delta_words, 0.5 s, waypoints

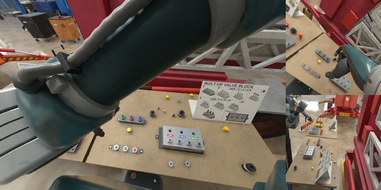R -127 295 146, 0 100 0, -3 0 100, 44, tips 15 3 125, 15 80 113, 6 44 74, -10 40 66, -21 39 60. Base. Camera 698, 0 75 66, 100 0 0

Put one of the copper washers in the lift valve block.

R right 33 down 134 near 2 ccw 22 close 18t501515486i501493493m500500500r500500500l500501500 B500500500
